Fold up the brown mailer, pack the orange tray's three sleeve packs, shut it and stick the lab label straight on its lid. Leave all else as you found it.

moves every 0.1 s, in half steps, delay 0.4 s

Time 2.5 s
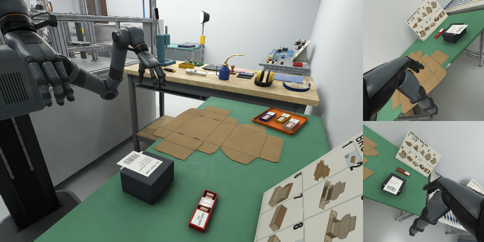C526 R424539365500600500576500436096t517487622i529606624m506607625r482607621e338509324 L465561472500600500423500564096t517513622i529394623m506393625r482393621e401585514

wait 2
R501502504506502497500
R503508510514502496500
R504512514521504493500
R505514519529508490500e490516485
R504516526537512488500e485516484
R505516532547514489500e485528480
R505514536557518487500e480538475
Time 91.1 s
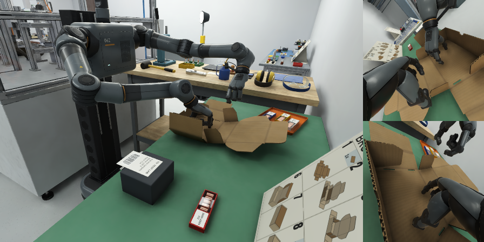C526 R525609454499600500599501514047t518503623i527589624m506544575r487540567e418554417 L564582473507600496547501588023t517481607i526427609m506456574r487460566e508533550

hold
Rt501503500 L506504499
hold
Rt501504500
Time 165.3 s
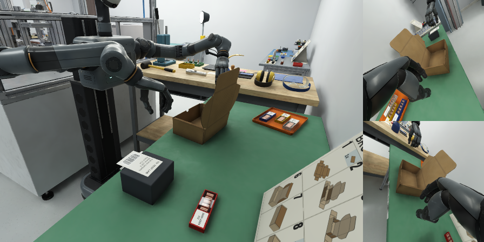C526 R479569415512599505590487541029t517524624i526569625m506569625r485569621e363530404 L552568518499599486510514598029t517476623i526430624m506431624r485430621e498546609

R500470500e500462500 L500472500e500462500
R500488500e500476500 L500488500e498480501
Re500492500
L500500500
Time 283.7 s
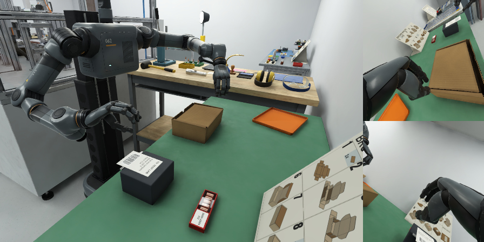C526 R458576391586548483547412492036t517521623i526573625m506573625r485573621e339577454 L547573483502599486487514598011t517470624i524445625m506441625r486443621e511527596

R499502498500502500500 Lt500495500
Lt500495500
R502504499t500503500i500498500m500497500r500497500 Lt501491497i500505499m500503499
R511528491i500499500m500499500r500496500 Lt502479491i499512495m500506497
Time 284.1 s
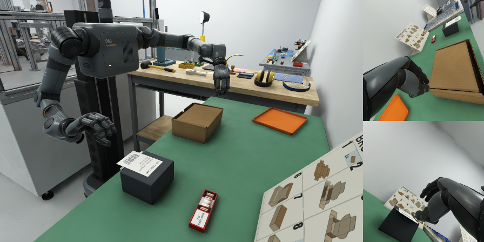C526 R443582383580542458538409481037t517520623i526573625m506573625r485574621e343584475 L547574483502599486487514598000t517464624i524449624m506447625r487448621e511527596

R521552481t500507499i500497499m500498499r500495500 Lt504469484i498519491m500509495
R531552477t500503500i500496500m500496500 Lt505467481i498521489m500510494
R538538477i500499500m500499500 Lt506469482
R541522478t500505499i500497500m500498500 Lm500509495
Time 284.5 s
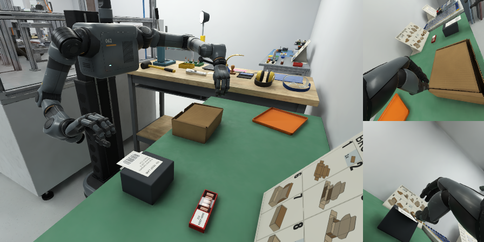C526 R443583383580542457538409481036t517521623i526573625m506573625r485573621e344585475 L547574483502599486487514598000t517460624i524448625m506449625r487449621e511527596

R537508480t500498500i500501500m500501500
R531502485t500503500i500498500m500498500
R524500489t500499501i500499500r500498500
R514500493t500503500i500497500m500496500r500495500
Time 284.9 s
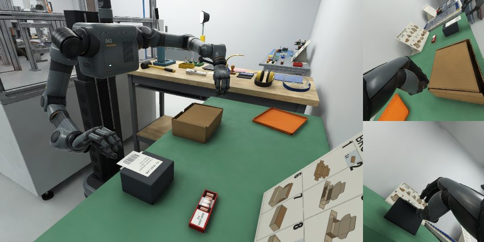C526 R450593378580542458538409481028t517525623i526569624m506569624r486568621e352589471 L548574483502599486487514598000t515455622i524449625m506450624r487449621e511527596

Rt500503500i500497500m500496500
Rt500504500i500497500m500495500r500495500
R498498501i500497500m500495500r500495500
Rt500503500i500497500m500495500r500495500
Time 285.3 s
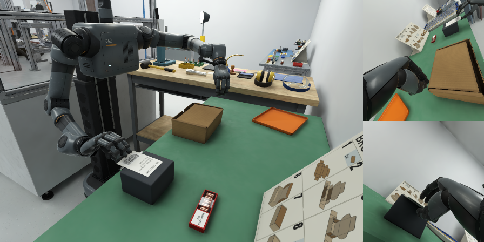C526 R457595375580542458538409481025t517527623i525568624m506568624r486568621e357590466 L548574483502599486487514598000t515455621i524449625m506450624r487449621e511527596

Rt500503500i500497500m500495500r500495500
Rt500503500i500496500m500495500r500495500
Rt500503500m500495500r500495500
Rt500503500i500496500m500495500r500495500
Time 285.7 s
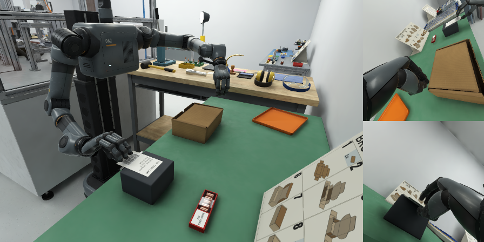C526 R457595374580543458538409481017t517531623i525565624m506563624r486561621e358590466 L547574483502599486487514598000t515455621i524449625m506450624r487449621e511527596

Rt500504500i500496500m500495500
Ri500496500
Rt500504500i500496500m500499500
Rt500499500i500496500
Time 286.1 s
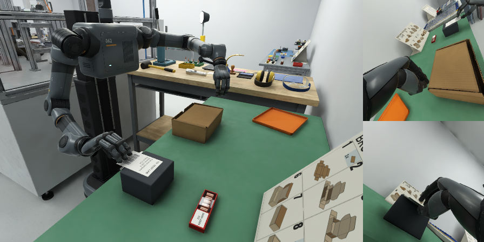C526 R457594374580543458538409481008t517534623i525560624m506556625r487555621e357590466 L548574483502599486487514598000t515455621i524449625m506450624r487449621e511527596

Ri500496500
Rt500504499i500500499m500498499r500496500
Rt501510497i500498498m500497498
Rt501515496i500496498m500496498
